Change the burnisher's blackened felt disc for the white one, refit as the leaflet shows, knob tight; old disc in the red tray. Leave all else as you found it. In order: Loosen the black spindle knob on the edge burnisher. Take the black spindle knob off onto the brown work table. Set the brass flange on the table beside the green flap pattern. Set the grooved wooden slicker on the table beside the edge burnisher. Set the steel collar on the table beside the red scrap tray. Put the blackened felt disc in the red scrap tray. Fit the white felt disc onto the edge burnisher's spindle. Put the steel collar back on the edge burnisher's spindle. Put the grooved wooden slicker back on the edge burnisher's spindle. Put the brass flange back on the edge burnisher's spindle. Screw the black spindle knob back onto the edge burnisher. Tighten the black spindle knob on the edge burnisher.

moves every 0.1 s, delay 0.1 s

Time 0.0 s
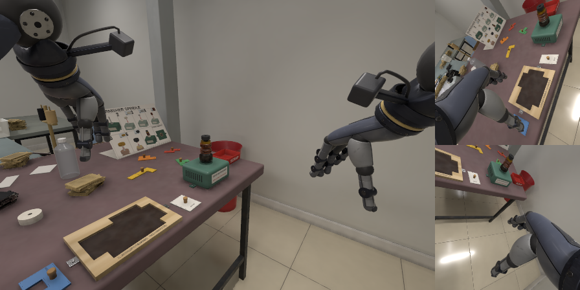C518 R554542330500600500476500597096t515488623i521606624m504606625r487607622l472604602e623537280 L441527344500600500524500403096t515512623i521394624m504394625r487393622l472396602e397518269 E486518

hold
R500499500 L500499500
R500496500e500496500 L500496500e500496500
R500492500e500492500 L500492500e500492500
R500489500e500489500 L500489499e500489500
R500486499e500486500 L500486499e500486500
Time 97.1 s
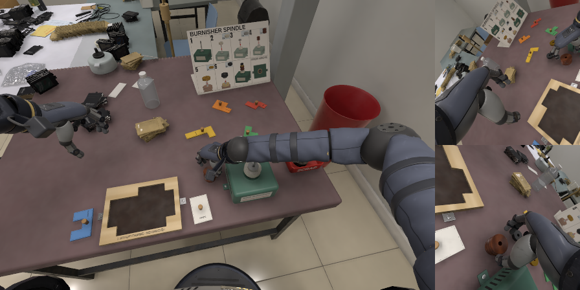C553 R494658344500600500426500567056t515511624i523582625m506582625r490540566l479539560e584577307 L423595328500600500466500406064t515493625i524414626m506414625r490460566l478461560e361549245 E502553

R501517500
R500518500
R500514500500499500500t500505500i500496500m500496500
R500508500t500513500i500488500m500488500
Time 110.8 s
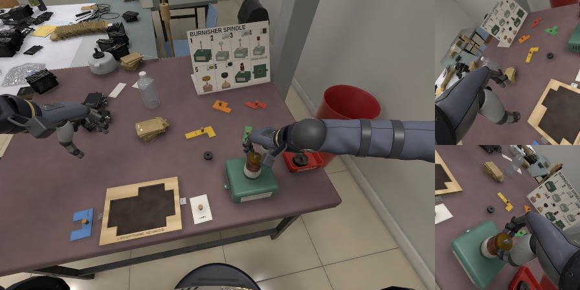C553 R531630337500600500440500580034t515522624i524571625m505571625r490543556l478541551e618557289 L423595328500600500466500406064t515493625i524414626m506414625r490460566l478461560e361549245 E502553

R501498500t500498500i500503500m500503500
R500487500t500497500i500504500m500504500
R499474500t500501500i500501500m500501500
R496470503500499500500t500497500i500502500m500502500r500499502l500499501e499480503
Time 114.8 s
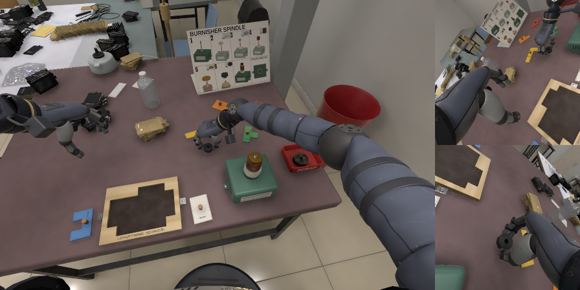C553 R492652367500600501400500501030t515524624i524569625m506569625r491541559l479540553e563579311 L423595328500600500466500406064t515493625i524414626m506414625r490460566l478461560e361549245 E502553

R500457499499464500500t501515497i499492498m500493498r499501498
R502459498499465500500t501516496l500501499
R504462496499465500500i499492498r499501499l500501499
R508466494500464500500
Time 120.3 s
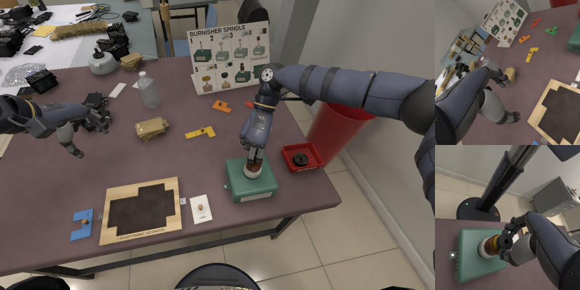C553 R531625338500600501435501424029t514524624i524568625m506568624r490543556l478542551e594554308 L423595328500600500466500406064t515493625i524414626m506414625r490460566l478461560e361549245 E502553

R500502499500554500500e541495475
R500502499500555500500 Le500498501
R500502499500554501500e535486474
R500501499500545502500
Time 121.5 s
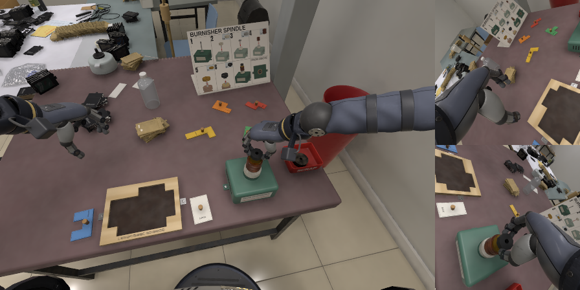C553 R531625337500600499422501562029t514525624i524569625m506569625r490543556l478542551e614539293 L423596328500600500466500406064t515493625i524414626m506414625r490460566l478461560e361549245 E502553

R500502499500533500500
R500502499501540500500
R500502500501546499500t505515496i498491498e487524513
R499502500500552499500
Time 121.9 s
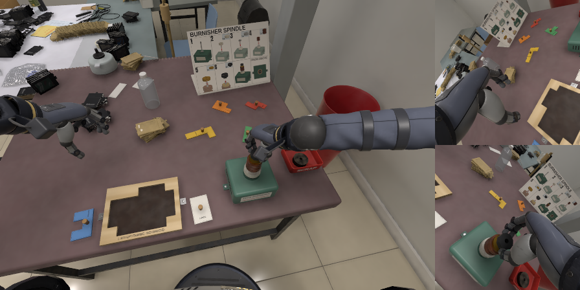C553 R531625337500600499478501598029t516525624i524569625m506569624r490543556l478542551e613550295 L423595328500600500466500406064t515493625i524414626m506414625r490460566l478461560e361549245 E502553

R499502500500555500500e464519528
R500502501501555499500
R500502501500554499500e455518526
R500501500500555499500t501517496i499492498m500495499e457516522
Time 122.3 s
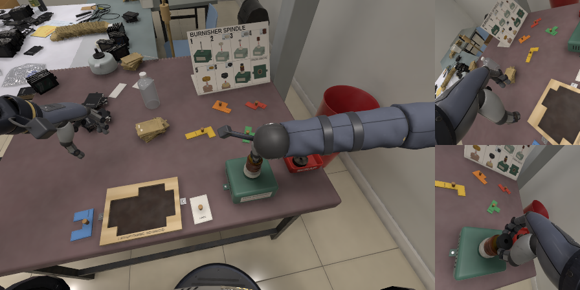C553 R531625338499600500548501588029t516524624i524569625m506568624r490543556l478542551e598558306 L423595328500600500466500406064t515493625i524414626m506414625r490460566l478461560e361549245 E502553

R500502500500555499500e456500521
R500502501499553499500e456481520
R501501501500536498500e472484512
R501501500500515499500
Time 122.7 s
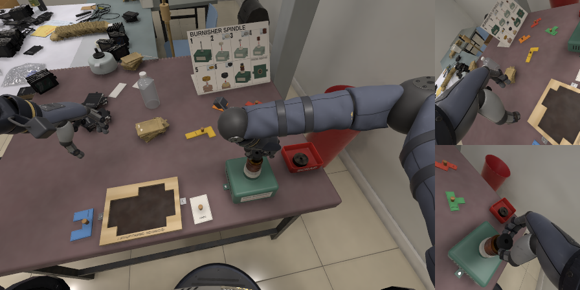C553 R531625337500600500594500533029t515524624i524569625m506568625r490543556l478542551e582555313 L424595328501600500466500406064t515493625i524414626m506414625r490460566l478461560e362549245 E502553

hold
hold
R501500500500500500500
hold
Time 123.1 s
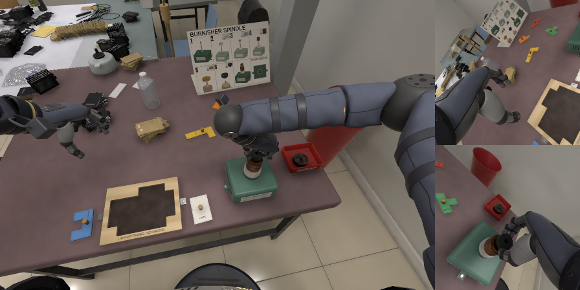C553 R531625337499600500595501532029t515524624i524569625m506568625r490543556l478542551e581555314 L423595328500600500466500406064t515493625i524414626m506414625r490460566l478461560e361549245 E502553

hold
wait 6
R501501500500499500500t501509498i499496499m500497499
R501501500500498499500t500501500i500499500m500499500e499493501
R501501501500497499500t500499500i500501500m500501500e496488502
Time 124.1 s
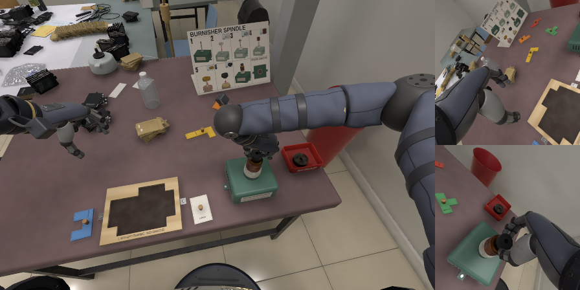C553 R531625337500600500594500534030t515523624i524569625m506568625r490543556l478542551e581554314 L423595328500600500466500406064t515493625i524414626m506414625r490460566l478461560e361549245 E502553

R501501500500494500500t500498500i500503500m500503500e499488501
R501501500500476500500t500497500i500504500m500505500
R501500501500457500500
R501499500500449500500i500502500m500503500r500500501l500500501
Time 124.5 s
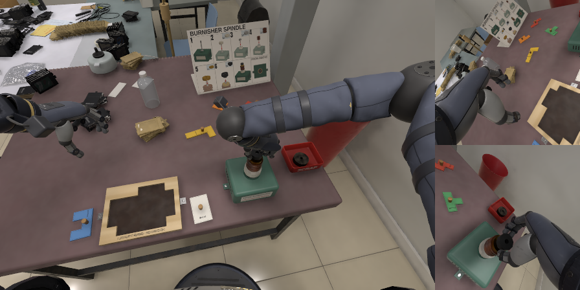C553 R531625337500600500582500557037t515520624i524572625m506572625r490543556l478542551e586547312 L424594328501600500466500406064t515493625i524414626m506414625r490460566l478461560e361549245 E502553

R500500499500447500500t500499500i500502500m500502500r500500503l501498503
R500500499500446501500r500499503l501497503e539485479
R500500500500446501500r500497504l500499502
R500500500500446501500t500499500m500501500r500498504l500500502e539485473
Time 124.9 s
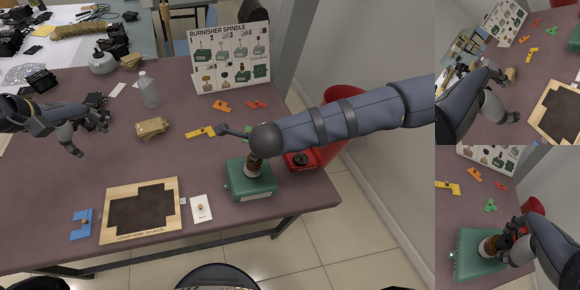C553 R531626337500600500516500599040t515519624i524575625m506574625r490542559l479539554e602542304 L423595328500600500466500406064t515493625i524414626m506414625r490460566l478461560e361549245 E502553

R500500500500447500500r500498504l500501504
R500499500500449501500r500500502e518476482
R499500500499451501500r500500502l500500502
R499498501500465501500r500500502l500500501
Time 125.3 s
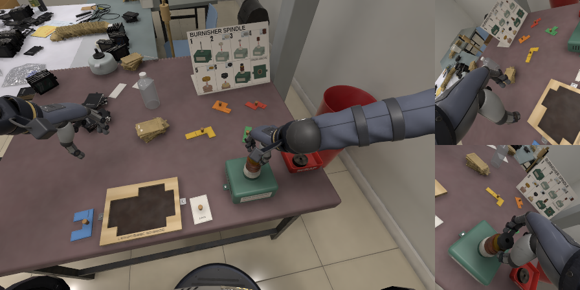C553 R531627337501600499441501581042t515518624i524575625m506575625r490540563l478540558e608531297 L423596328500600500466500406064t515493625i524414626m506414625r490460566l478461560e361549245 E502553

R500497503501481501500r500500502
R500499501500489501500l501499501
R501500500499491500500r500501501e487486504
R501500500499491500500e493492502
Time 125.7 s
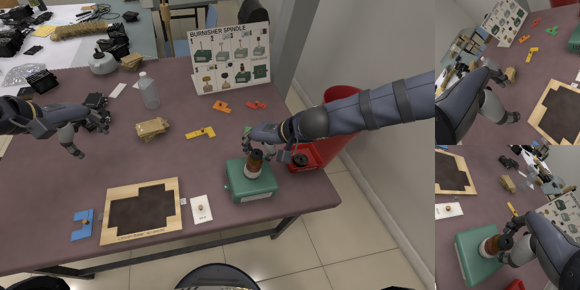C553 R531626337500600500420500559042t515518624i524575625m506575625r490540565l479540559e603523298 L423596328500600500466500406064t515493625i524414626m506414625r490460566l478461560e361549245 E502553

R500500501500491500500l500500501e498499501
R500500501501491500500e502504500
R500500500501490500500
R500500500500490500500
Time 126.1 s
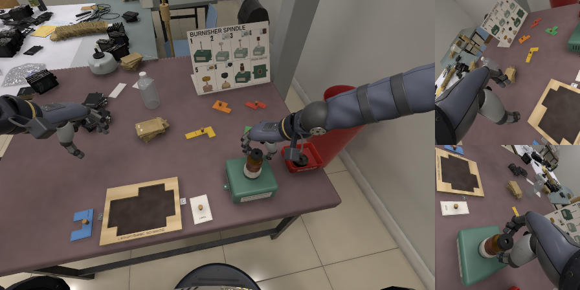C553 R531626337500600500412500548042t515518624i524575625m506575625r490540566l479539560e604524298 L423595328500600500466500406064t515493625i524414626m506414625r490460566l478461560e361549245 E502553

R500500500500490500500
R501500499500490500500
R500500500500484500500e519537492
R500500500500474500500e515549494
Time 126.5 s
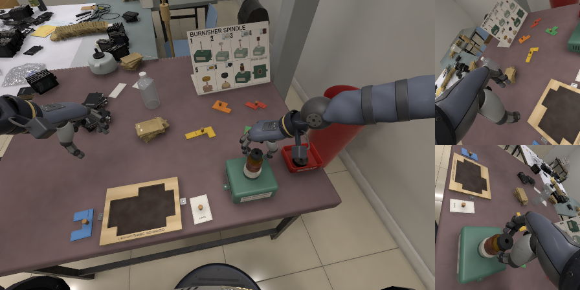C553 R531626337501600500404500529042t515518624i524575625m506575625r490540566l479539560e612537295 L423595328500600500466500406064t515493625i524414626m506414625r490460566l478461560e361549245 E502553

R501501500500467500500e506548498 Le500502500
R501500500500461501500
R500500500500454500500
R499500500500448500500e467513525
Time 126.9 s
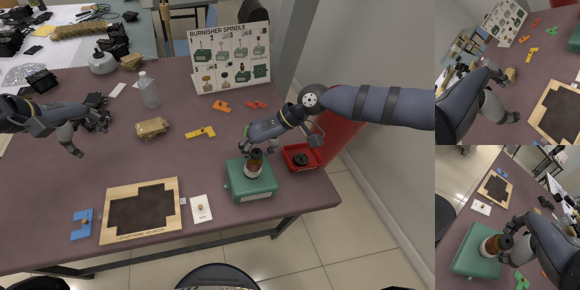C553 R531625337500600500402500481042t515518624i524575625m506575625r490540566l479539560e609553298 L423595328500600500466500406064t515493625i524414626m506414625r490460566l478461560e361549245 E502553

R498500500500446500500
R499500500500446500500e457503527
R500501500500446499500
R500499501501446499500e455495522
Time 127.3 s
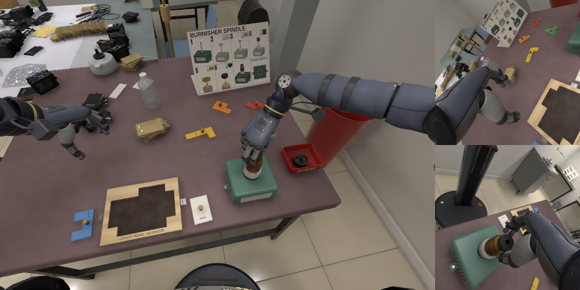C553 R531626337499600500455499411042t515518624i524575625m506575625r490540566l479539560e593556309 L423595328500600500466500406064t515493625i524414626m506414625r490460566l478461560e361549245 E502553

R500500500501446498500e457490518
R501500500501446498500e463489513
R501500501501446499500
R501499501501447499500e475490507
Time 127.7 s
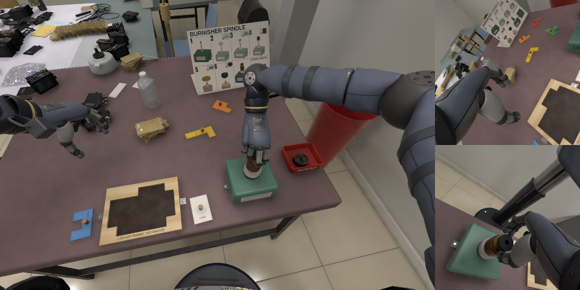C553 R531626337499600499524500403042t515518624i524575625m506575625r490540566l479539560e578553315 L424595328500600500466500406064t515493625i524414626m506414625r490460566l478461560e361549245 E502553

R501500501501447498500
R501500501501458499500t500508500i500493500m500492500e487487503
R500499501501478499500t500502500i499500500m500499500
R500499500501492499500t500508499i499498500m500498499r500500498l500500498
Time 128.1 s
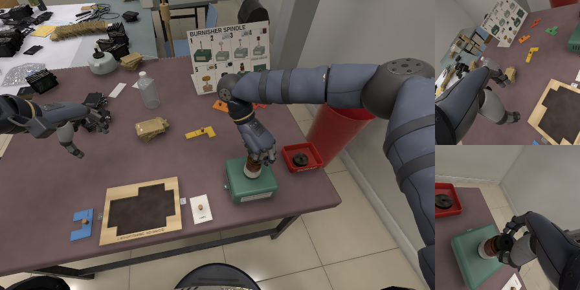C553 R531626337500600500580500440035t516521624i524571625m506571625r490540566l479539560e572548316 L424596328500600500466500406064t515493625i524414626m506414625r490460566l478461560e361549245 E502553

R501500500500497500500t500513497i499496499m500497498r500500497l501500497
R501500500500510500500t501516496i500493499m500494498r500500497
R501500499500533500500r500500497l501501497
R502500499500550500500t501516496i500494499m500494499r500500497e514511497
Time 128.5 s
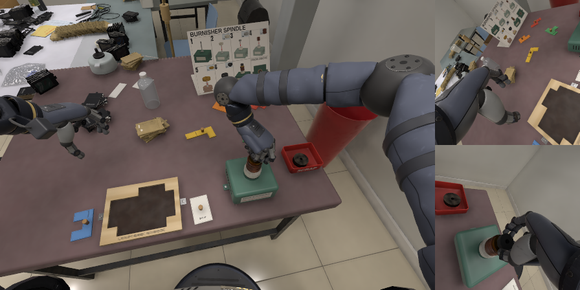C553 R531626337500600500574500433030t515524624i524570625m506570624r490540563l479540557e573550316 L424596328500600500466500406064t515493625i524414626m506414625r490460566l478461560e361549245 E502553

R502500499500555500500t501515497i499494499r500500497l500500498
R501500498500555500500t502516497i499494499r500500497l500500498e528508492
R501500498500555500500i499494499m500494499l500500498
R501500499500556500500t503517496r500501497l500501498e539504486
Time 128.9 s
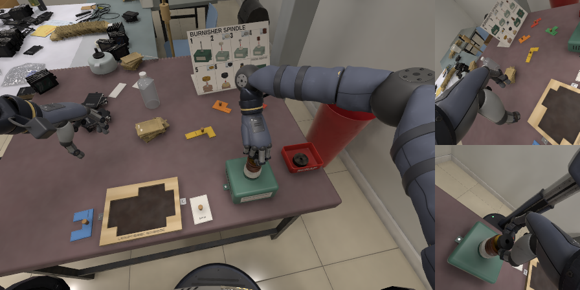C553 R531626337500600500503500400029t514524624i524568625m506569624r490540559l479540554e583554313 L423595328500600500466500406064t515493625i524414626m506414625r490460566l478461560e361549245 E502553

R501500499500556500500l500501498
R501500499500555500500e543499479
R501500499500555501500t504516496r500501499l500501499
R500500499500556501500e542494473
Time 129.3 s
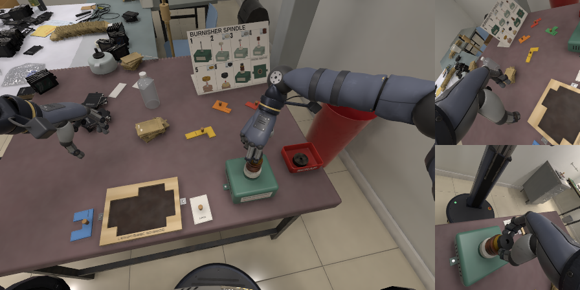C553 R531627337501600500429501430029t515525624i524569625m506569625r490541557l478541552e601554304 L423596328500600500466500406064t515493625i524414626m506414625r490460566l478461560e361549245 E502553

R500500499500556500500 Le500503501
R500500499500550501500m500493498r499501499e529483478
R501500499500541501500
R500500500500535500500
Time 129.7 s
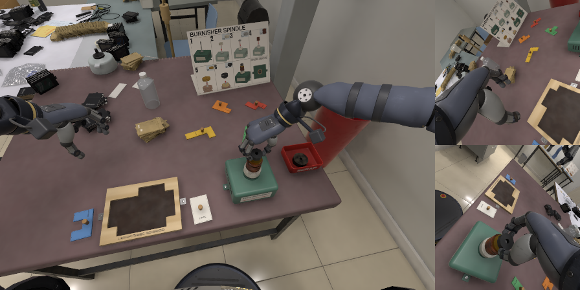C553 R531626337500600500400500499029t515525624i524569625m506569624r490542556l478542551e613547295 L423595328500600500466500406064t515493625i524414626m506414625r490460566l478461560e361549245 E502553

R500501500500532500500e498467499
R500500500500527500500
R501500499500522500500t502514497m500494499r500501500e493476502
R500501499500520500500t502512497i499494499m500495499e501495498
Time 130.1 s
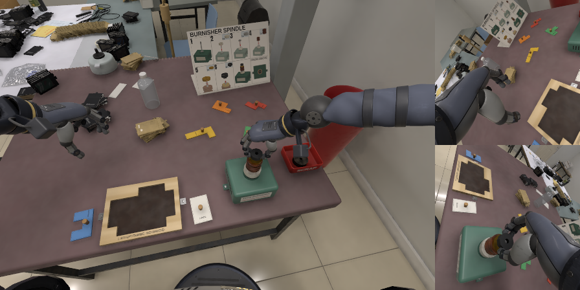C553 R531626338501600500409501541029t516525624i524569625m506569624r490542556l478542551e611535295 L423596328500600500466500406064t515493625i524414626m506414625r490460566l478461560e361549245 E502553

R500500499500521500500i499495499
R501500499500521500500t503513497i499494499m500494498
R500501499500526500500t503515496
R500501500500535500500t503516496i499492498m500493497
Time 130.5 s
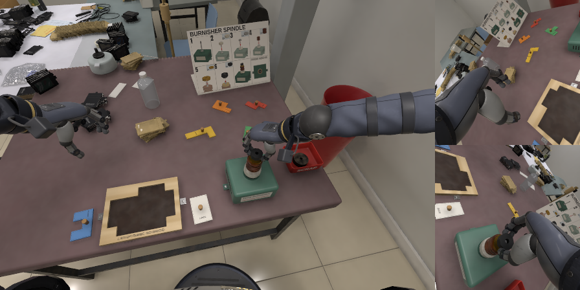C553 R531626337500600500430500572029t516525624i524569625m506570625r490543556l478542551e615542293 L423595328500600500466500406064t515493625i524414626m506414625r490460566l478461560e361549245 E502553

R501501500500542500500e496527506
R500501500500548500500t503515496
R500500501500553499500e472520524
R500500501500555499500
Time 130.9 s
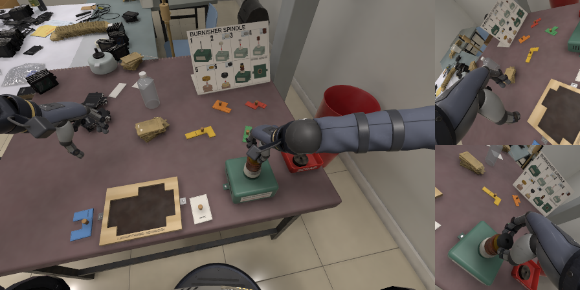C553 R531626337500600500493500600029t517525624i524569625m507569624r490543556l478542551e609552298 L423595328500600500466500406064t515493625i524414626m506414625r490460566l478461560e361549245 E502553

R500500501500555499500e458517528
R501500501500555499500
R501500500499555499500e457513521
R501500500499555499500e455494521
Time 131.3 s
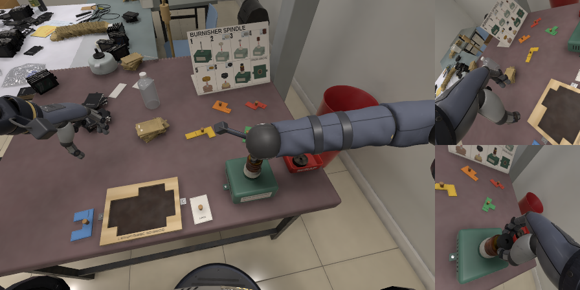C553 R531626337499600500560500580029t517524624i524569625m507569624r490543556l478542551e592560309 L423596328500600500466500406064t515493625i524414626m506414625r490460566l478461560e361549245 E502553

R501500500499552499500e460481518
R501500500500533499500e476485510
hold
hold
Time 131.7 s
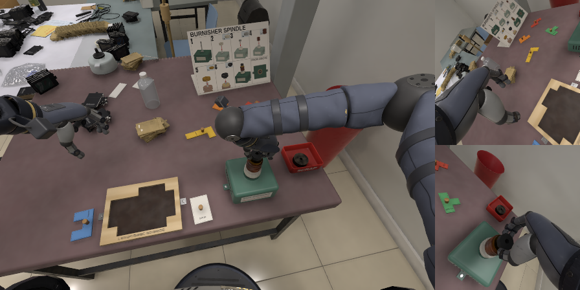C553 R531626337500600501595500533029t516524624i524569625m506569624r490543556l478542551e581554314 L424596328500600500466500406064t515493625i524414626m506414625r490460566l478461560e362549245 E502553

hold
Rt501513497i499495499m500496499e498495501
R501500500499499499500t500504499i500499500m500499500
R501500500499497500500t500499500i500501500m500501500e498491501
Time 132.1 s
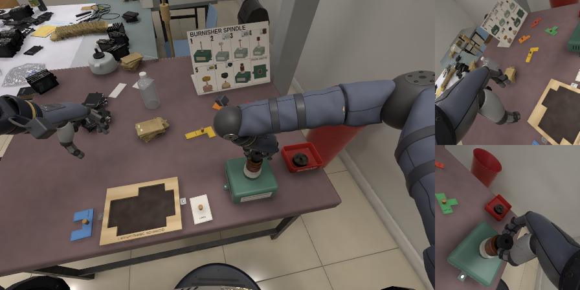C553 R531626337500600501594500533030t516524624i524569625m506569624r490543556l478542551e580552314 L424595328500600500466500406064t515493625i524414626m506414625r490460566l478461560e361549245 E502553

R501500500499493500500t500498500i500502500m500502500e501489500
R501500500499476500500t500497500i500503500m500504500
R501500499499457500500i500504500
R502500499500448500500t500498500m500501500
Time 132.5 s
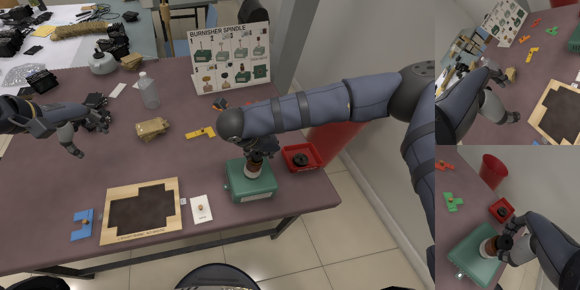C553 R531626337500600500583500556036t517520624i524571625m506572624r490543556l478542551e585548312 L424596328500600500466500406064t515493625i524414626m506414625r490460566l478461560e361549245 E502553

R501499499500447500500t499498500m500501500r500499502l500499501
R500500499500447500500i500501500m500501501r500497503l500498503e540484480
R500500499500446501500t499499500i500501500m500502501r500498506l501498506
R500500500500446501500t499500500r500499505l500499504e537483474
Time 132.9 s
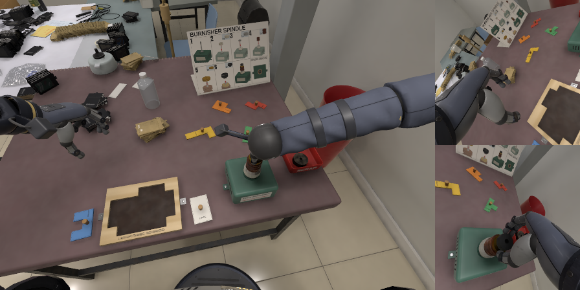C553 R531626337500600500517500599040t516518624i524574625m506574625r490541559l478540553e601541304 L423596328500600500466500406064t515493625i524414626m506414625r490460566l478461560e361549245 E502553

R501499500500446500500i500501500r500499504l500500503
R500499500500448500500m500501500r500499503e516477483
R500500499500451501500r500500502l501500502
R500499501500465501500r500500502
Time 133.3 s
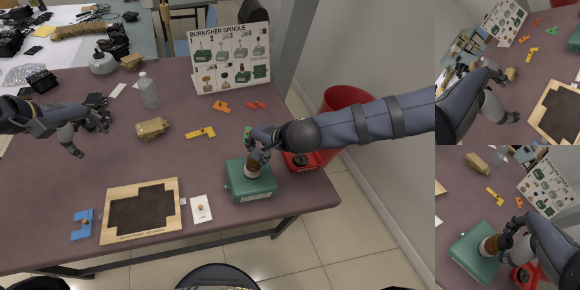C553 R531627337501600500441501581041t515518624i524575625m506575625r490539564l478540558e607530297 L423595328500600500466500406064t515493625i524414626m506414625r490460566l478461560e361549245 E502553

R500498502500481501500r500501502
R500499501500489501500l500499501
R501500500500491501500e490489503
R501500500499491500500e494494502
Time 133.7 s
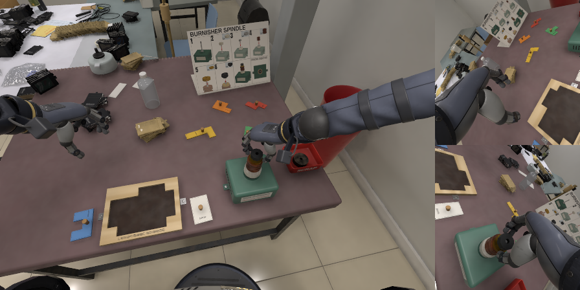C553 R531626337500600500420500560042t515518624i524575625m506575625r490540566l478539559e603523298 L424595328500600500466500406064t515493625i524414626m506414625r490460566l478461560e361549245 E502553

R500499501500491500500e498500501
R500500501500491500500e502504500
R500500500500491500500
R499500500500490500500
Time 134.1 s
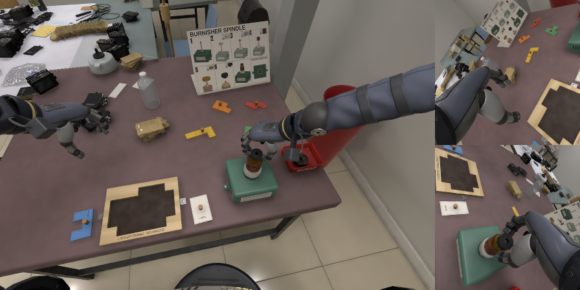C553 R531626337500600500412500547042t515518624i524575625m506575625r490540566l478539560e604524298 L423595328500600500466500406064t515493625i524414626m506414625r490460566l478461560e361549245 E502553

R500500499500490500500
R501500499500490500500
R500500500500486500500e517533493
R500500500500476500500e515546494
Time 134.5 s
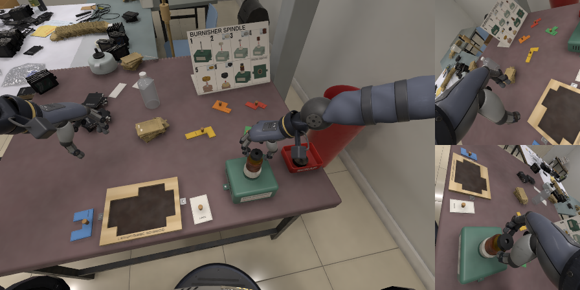C553 R531626337500600500405500531042t515518624i524575625m506575625r490540566l478539560e611537295 L423595328500600500466500406064t515493625i524414626m506414625r490460566l478461560e361549245 E502553

R501500500500468500500e509547497
R501500500500463501500
R500500500500455500500
R499500500500449500500
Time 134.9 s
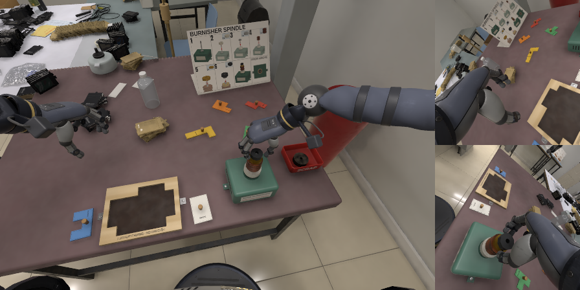C553 R531625337500600500403500475042t515518624i524575625m506575625r490540566l478539560e609552298 L423595328500600500466500406064t515493625i524414626m506414625r490460566l478461560e361549245 E502553

R499500500500446500500e463508526
R499500500500446500500
R499500500500446499500e456500524
R500501500500446499500e456496521
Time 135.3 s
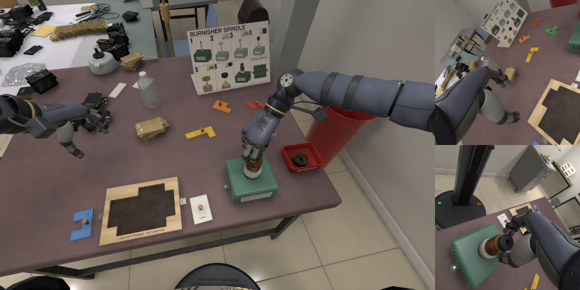C553 R531626337499600500451499413042t515518624i524575625m506575625r490540566l478539560e593556308 L423595328500600500466500406064t515493625i524414626m506414625r490460566l478461560e361549245 E502553

R501500501501446499500e458492518
R501500501501446499500e463490513
R500500501501446498500
R500500501501446498500e473490507
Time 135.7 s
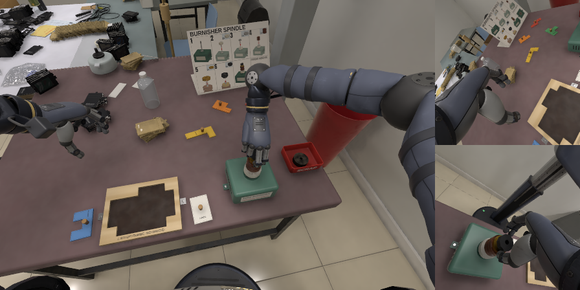C553 R531626337498600499520500402042t515518624i524575625m506575625r490540566l478539560e578554315 L423596328500600500466500406064t515493625i524414626m506414625r490460566l478461560e361549245 E502553

R501500500501446499500
R501500501501454499500t500506500i500494500m500494500e487486503
R501500501501474499500t500502500i499500500m500499500
R500500500501491499500t500507499i499498500m500497499r500500498l501500499
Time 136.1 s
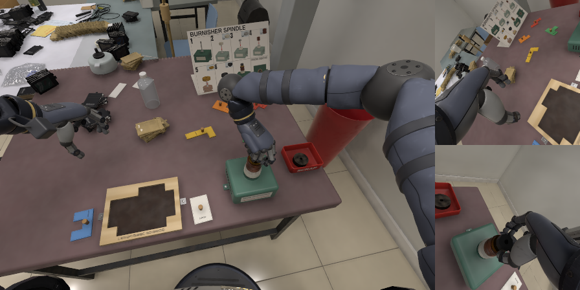C553 R531626337500600499579500439036t515521624i524572625m506572625r490540566l478539560e572549316 L423595328500600500466500406064t515493625i524414626m506414625r490460566l478461560e361549245 E502553

R501500500500497500500t500512497i499495499m500495498r500500497l501500497
R501500500500507500500t501517496i500492499m500492498r500500497
R501500500500529500500r500500497l501500497
R501499499500547500500t502516497i499494499r500500497e511510498
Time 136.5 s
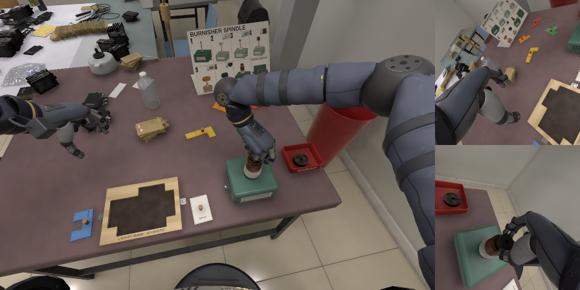C553 R531626337500600500569500428030t515525624i524570625m507570624r490540563l479539556e573550316 L424596328500600500466500406064t515493625i524414626m506414625r490460566l478461560e361549245 E502553

R501500499500553500500i499493499m499493499r500500497l501501498
R501500499500555500500r500500497l500500498
R501500499500555500500l500500498e532506490
R501500499500555500500t502516496m500494498r500501497l500500498
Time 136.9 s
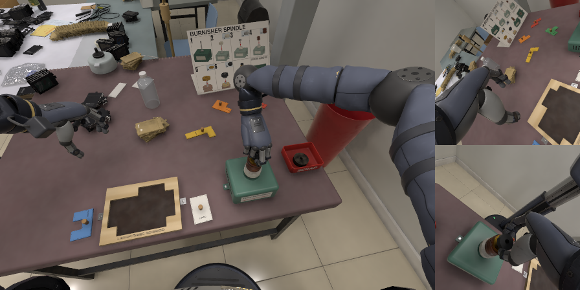C553 R531626337500600500496500400030t515525624i524569625m506569625r490540560l479539554e582554313 L423595328500600500466500406064t515493625i524414626m506414625r490460566l478461560e361549245 E502553

R501500499500555500500e543501482
R501500499500555500500
R501500499500555500500r500501498l500501499e544498476
R501500499501555501500
